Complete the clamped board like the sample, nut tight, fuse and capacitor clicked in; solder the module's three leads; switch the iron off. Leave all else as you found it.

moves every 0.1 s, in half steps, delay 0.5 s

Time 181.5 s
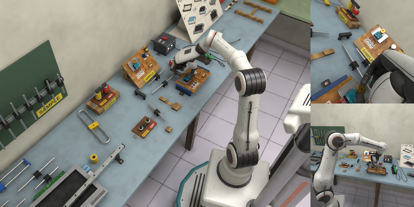C552 R536802544500600500402500521012t524539655i525583657m509562605r486557594l470555585e587711444

R502500496m500500496r500501496l501501497
R503500498t504528486i506473482m500500496r500501496l500501497
hold
R503500498m500500496r500501496l500501497
R505500496
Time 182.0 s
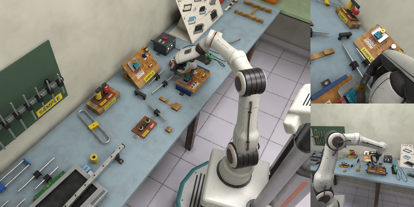C552 R536802544500600500402500521006t524545654i526582657m509562597r486557587l470557579e587711444

Rm500501497r499501497l500501498
hold
Ri506472481m500502499r499502499l500501499
hold
R503502498500504500500
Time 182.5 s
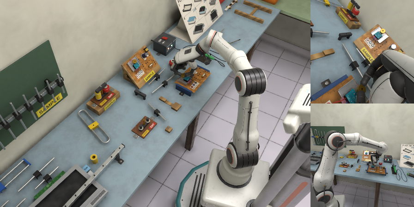C552 R536802543500600500402500521005t524545654i525582657m509562591r486559582l470558574e587711444

R503502498500514500500
R505502496500528500500
R505502496500542500500
R505502496502552499500
R505502496502556499500
R505502496502558499500
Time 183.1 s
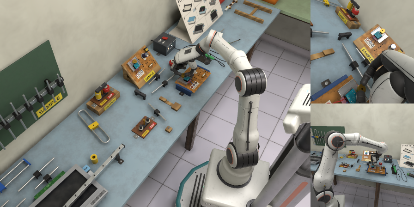C552 R536802543500600499402500522006t524545654i526582657m509564589r485561580l469560573e587711443

R504502495502554499500
R504502495502548499500
R502502493502544499500
R502502493502542499500
R502502493500540497500
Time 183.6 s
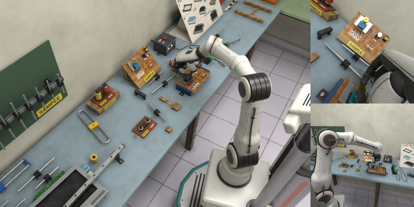C552 R536802544500600499419500558006t524545654i526582657m509564589r485561580l469560572e588708433

R502502493500540497500
R502502493500540497500
R501504492499542498500
R501504492499546498500
R500502493500546497500
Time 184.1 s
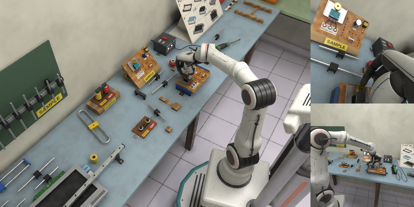C552 R537802544499600500453500588006t524546654i526582657m509564589r485561580l469560572e588706424

R500502493502538499500
R500502493502526499500
R498502494499514498500
hold
hold
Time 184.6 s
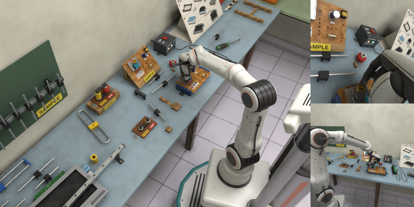C552 R537802544499600500491500600006t524546655i526582657m509564589r485561580l469560572e588706422

R498502494500512500500
R500502493500526500500
R500502493499538498500
R497502492499550498500
R497502492499560498500
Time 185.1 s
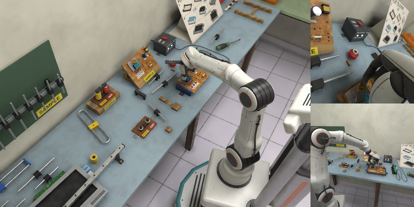C552 R537802543500600500512500599006t524546655i526582657m509564589r485561580l469560572e586706423

R497502492499564498500
R497502492499566498500
R495502494499566498500
R495502494499562498500
R495502494499556498500
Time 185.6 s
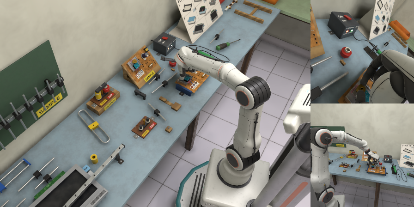C552 R537802543499600500539500592006t524546655i526582657m509564589r485561580l469560572e583707427

R494502495499544498500
R494502495497532500500
R495502496497516500500
hold
R495502496500500500500
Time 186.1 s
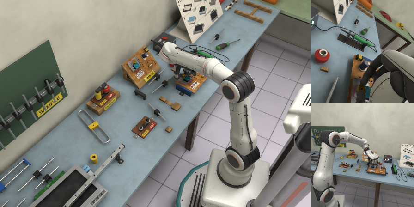C552 R537802543500600501584500554006t524546655i526582657m509564589r485561580l469560572e572712439

hold
hold
R495502496500512500500
R494502495500526500500
R494502495499538498500
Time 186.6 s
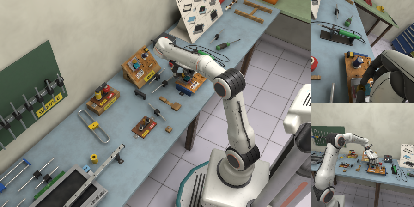C552 R537802542500600501595500531006t524546654i526582657m509564589r485561580l469560572e567716446

R494502495497548500500
R493502498498550501500
R493502498500546500500
R493502498500544500500
R493502498498544501500
R493502498498548501500
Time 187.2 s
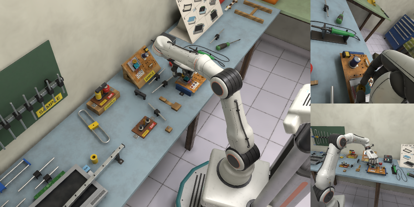C552 R537802542500600501599499514006t524546654i526582658m509564589r485561580l469560572e564718450

R493500498500552500500
R492500499500544500500
R493502500498530501500
R494502499498516501500
hold
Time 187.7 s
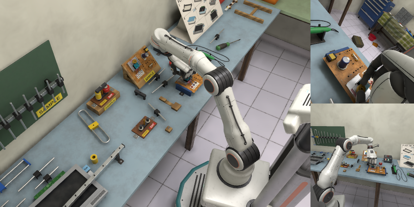C552 R537802542500600501595500470006t524546655i526582658m509564589r485561580l469560572e560727461

hold
Rt504521490i504478487
Rt501507497i501492496
Rt500499500i501500500
Ri501501500
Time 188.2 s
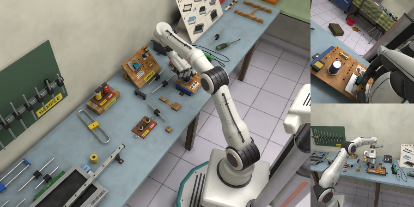C552 R537802542501600501580500440006t524546655i526583658m509564589r485561580l469560572e559734468

Rt499497501i500501500
Rt500497500i500501499
Rt499494500i499505499m500499502r500499502l500499502
R499498498t499490500i498512499m500499508r500498506l500500504
Rt498488502i497517498m500497511r500498505l500498505
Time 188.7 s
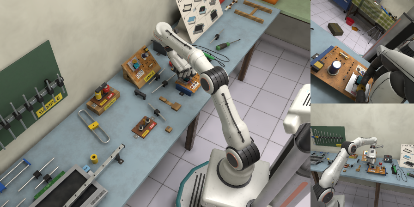C552 R536802542500600501580500440006t525546654i526584658m509564589r485561580l469560572e559734468

Rt499493500i498510499m500498510r500498509l502497508
Rt500499500i500502500m499500507l502497505
Rm499501505r500499506l501499503
Ri500498500r500500503l500500503
Rr500500502
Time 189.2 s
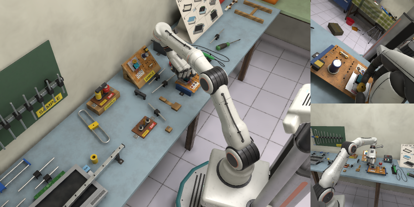C552 R536803542500600500580500440017t524539655i525592657m509563592r486559582l468559575e558734469

hold
Rr500500501l501499501
hold
R499498498t500498501i500502501
R494496499500496500500i499502502
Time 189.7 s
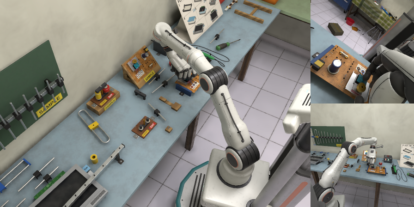C552 R536803542500600500580500440026t523533655i524600657m508562605r486557592l469556582e558734469

R489496498500492500500t499498501
R483496498500486500500
R480496497500480500500
R480496493500476500500
R480496490500472500500t500499500
R480496490501466502500
R480496490501462502500
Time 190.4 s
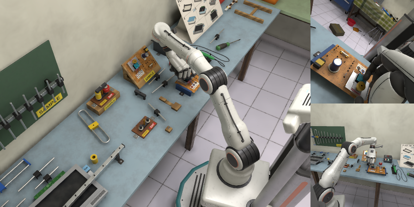C552 R534802542500600500582500442029t523532656i523602658m508562605r486557594l470555585e557735469

R479496488501456502500
R480498487500452500500
R482498489502446499500i500498499
R482498493503442500500
R488498501501436502500
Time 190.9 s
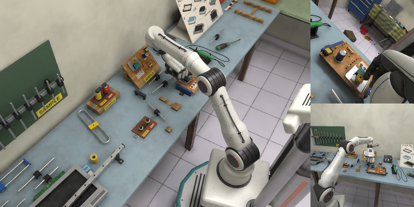C552 R529802541500600500593500465030t523531656i523603659m508562605r486557594l470555585e555732464

R500500507498432501500i500499500
R513500508500428503500
R525500506500430503500
R536498501502430503500i500502501
R543496498502430503500
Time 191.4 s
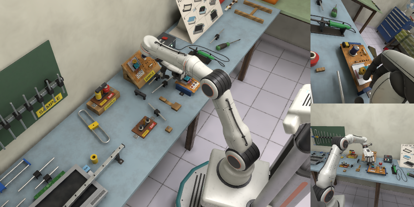C552 R523802538501600500599499511030t523531656i523602658m508562605r486557594l470555585e557723452

R546496491502432503500
R550498487501432502500
R553498480501434502500i498501500
R550500477500436503500
R539498478501444502500
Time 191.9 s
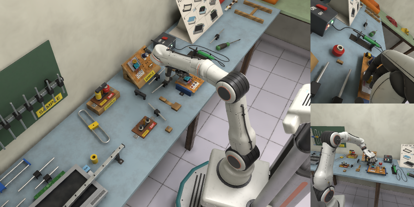C552 R527802540501600499571500570030t523531656i523601658m508562605r486557594l470555585e571711437

R528498481501454502500i500494499
R521498482501458502500i500493498
R517498482501458502500i501491498
R511498484500460500500i501491498
R508498487498460501500
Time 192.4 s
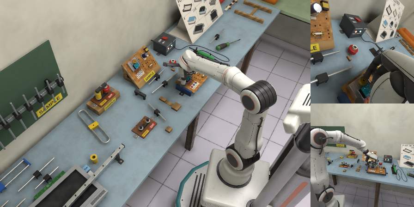C552 R538802537500600499513501599033t523530656i522607659m508562605r486557594l470555585e588706419

R504502489498460501500i500497499
R501502492498458501500
R498502494498458501500i499500500
R496502498498458501500i499501501
R492500506498452501500i499502501
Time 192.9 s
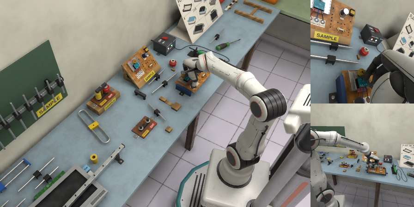C552 R544802533500600501472500596029t523531656i523601657m508562605r486557594l470555585e593705410

R488500514498446501500i499503501
R490500523497442502500i499503501
R490500530497436502500i499503501
R492498539497432502500
R495498546498430501500
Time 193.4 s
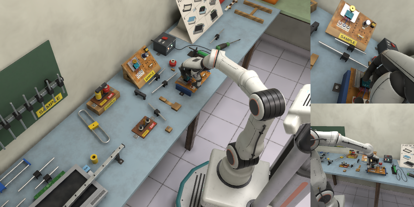C552 R544802531500600501438499578028t523530656i524598657m508562605r486557594l470555585e592705412

R498500541498440501500
R501502524497470502500
hold
R502498499498500501500
Ri500499499
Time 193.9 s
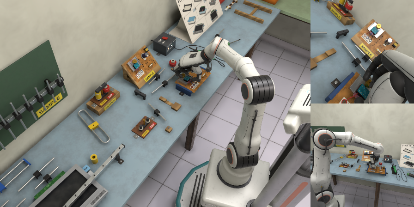C552 R541802537500600501405500532030t523530656i523602658m508562605r486557594l470555585e589708434

R502498499
R499498498t501505498i500499500
R496498498
R492498499t501504499
R490500500
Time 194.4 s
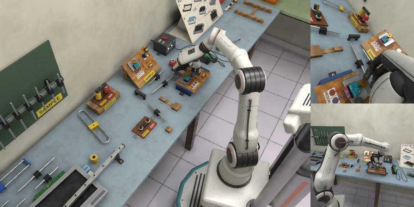C552 R541802543499600500400499505031t523531656i523603659m508562605r486557594l470555585e587713447

R490500500t500504500
R492500499t500505500
R492498499
R490500500
R492500499
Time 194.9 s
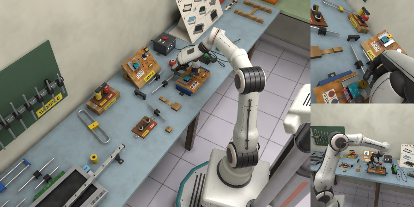C552 R540802543499600500400499505026t524535655i523603658m508562605r486557594l470555585e587713448

hold
Rt500498499i500498499
Rt501506497i502489497m501500497r500500497l500501498
Rt501500500i501497498m500500501r501500500l500501500
R499498498t500501501i500498499m500500501r500500501
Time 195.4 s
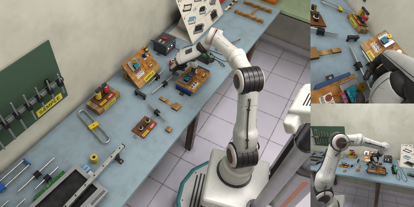C552 R537803543499600499400499505021t524540655i523602659m508562605r486557594l470555585e586713448

Ri500496500l500500501
Rt500500501i500495500
Rt500502500i500495500
Rt500503500i500495500
Ri501495500
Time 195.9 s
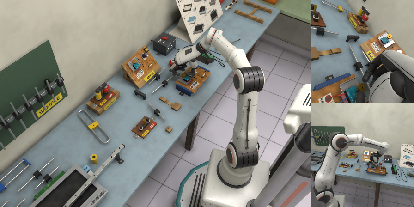C552 R537803543499600500400499505016t525542653i524597656m509562605r486557593l470556584e586713448

Rt500502500i501495500
Rt500502500i501495500
Rt500502500i500495500
Rt500503500i500495500
Rt500501499i500497498
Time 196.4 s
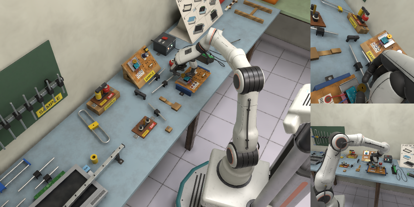C552 R537803543499600500400499505011t524544655i524591657m509562605r486557594l469556585e586713448

R502498499502510499500t501512494i502487493m500500497r500501497l501500498
R502498499502522499500t503522489i505478487m500500495r500500496l501501496
R502498499500536500500t504527486i506474484r500500496
R503498498500548500500t504526487m500500495r500500496l501501496
R502498496500558500500t504527486i503473483m500500496r500500496l501501497
R503498498502564499500m500500496r500501496l501501497
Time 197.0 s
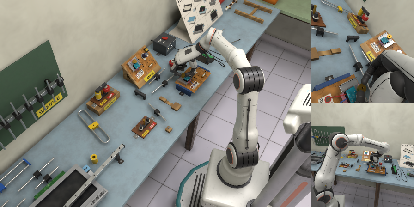C552 R537802543499600500400499505007t524546655i525586657m509562605r486557594l469556585e586713448

R503500498502562499500m500500496r500501496l500501497
R503500498502556499500m500500496r500501496l500500497
R502500496502550499500m500500496r500501496l500500497
R502500496502546499500m500501496r500501496l500501497
R502500496502542499500
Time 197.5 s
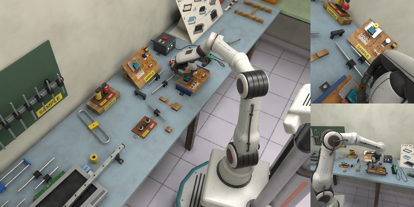C552 R537802543500600499409500541004t524548654i525585656m509562598r486557588l470557579e587709438

R502500496502540499500m500502498r499502498l500501498
R502500496502540499500
R500500497500540497500
R500500497500540497500
R500500497500540497500
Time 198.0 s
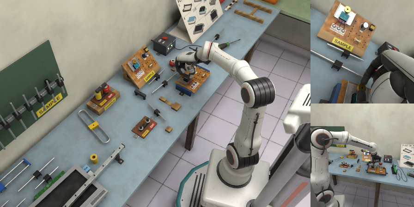C552 R537802543499600499442500581004t524548654i526585657m509562591r486559582l470558574e588706426

R500500497502534499500
R500500497502526499500
R500500497499516498500
hold
hold
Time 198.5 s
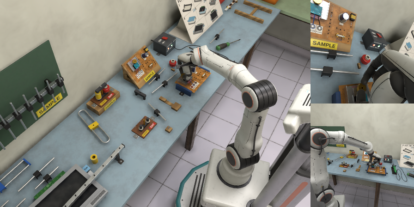C552 R537802543499600500476500597005t524548654i526585657m509564589r486560580l469559572e588706422

R500500497502510499500
R500500497502524499500
R500500497499538498500
R500500497499550498500
R502500496500560500500
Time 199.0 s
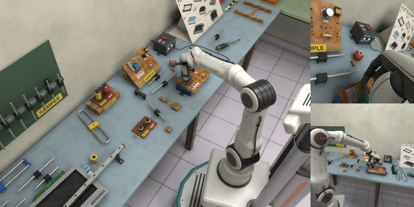C552 R537802543499600500497500600005t524548654i526585657m509564589r486560580l469559572e587706422

R502500496499564498500
R499500496499566498500
R499500496500566497500
R499500496499562498500
R499500496499556498500
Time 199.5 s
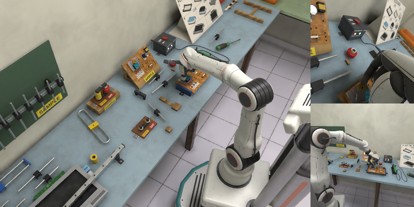C552 R537802543499600500524500597005t524548654i526585657m509564589r486560580l469559572e585706425

R500500497499542498500
R500500497499530498500
R500500497497516500500
hold
hold
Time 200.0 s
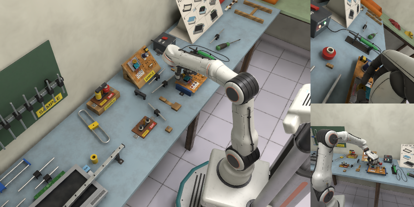C552 R537802542499600501575500566005t525548654i526585657m509564589r486560580l469559572e575710436

R500500497500510500500
R500500497500524500500
R499500496500538500500
R499500496500550500500
R499500496499558498500
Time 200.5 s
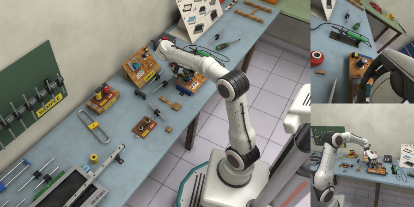C552 R537802542500600500589500545005t524548654i526585657m509564589r486560580l469559572e570713442

R499500496499564498500
R498500497499566498500
R498498497500564500500
R499498498500560500500
R499498498498554501500
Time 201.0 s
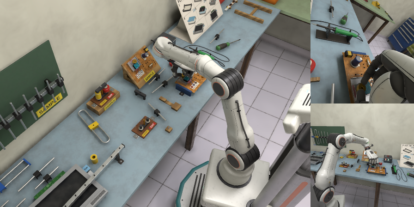C552 R537802542500600501598500519005t525548654i526585657m509564589r486560580l469559572e565718448

R499498498498544501500
R499500498500530500500
R499500496500516500500
hold
hold
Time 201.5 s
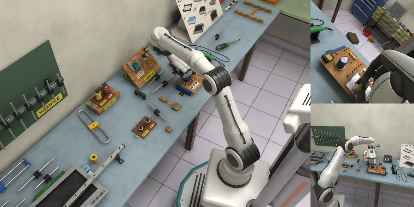C552 R536802542501600501592500460005t525548654i526585657m509564589r486560580l469559572e559729463

Rt503521490i504478488r500501499
Rt501507497i501492496
Rt500499500i501500500r500499500
Ri501501500r500499500
Rt499498500i500502500
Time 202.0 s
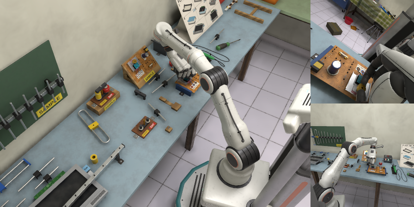C552 R536802542500600501579500438005t525548654i526585657m509564589r486560580l469559572e559734469

R500498497t500498500i500502500
Rt499494500i499506499m500499502r500500502l500499502
Rt499488501i498513499m500499508r500499505
R502498499t499488501i498512499m500497511l501497507
Rt499493500m500498511r500498509l501499504
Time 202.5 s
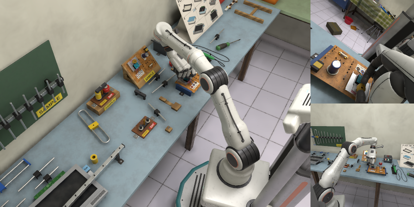C552 R536803542500600500579500438008t525546654i526586657m509564589r486560580l469559572e559734469

Ri500501500m500499507l501498507
Rm500501504r500499506l501499506
Rm500501502r500500503
Rr500500503
Rm500500501l500500501
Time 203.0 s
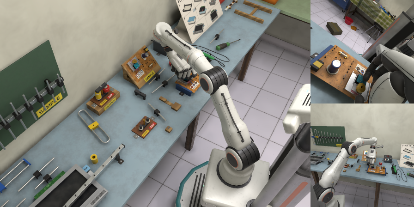C552 R536803542500600500579500439026t524534655i524600656m509562599r486559585l469557577e558734469

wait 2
R494496499500496500500t500498502i499503502
R489496498500490500500
R483496498500486500500
R480496497500482500500
R479496496500476500500
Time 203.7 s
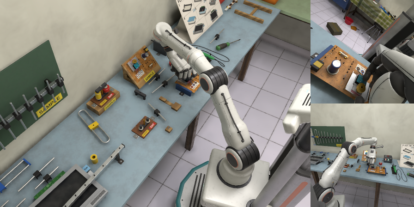C552 R536803542500600500579500439027t523533655i524600656m509562605r486557594l470556584e558734469

R480496493500470500500
R480496490501466502500
R479496488501462502500
R479496488501456502500i500499500
R479496486500452500500
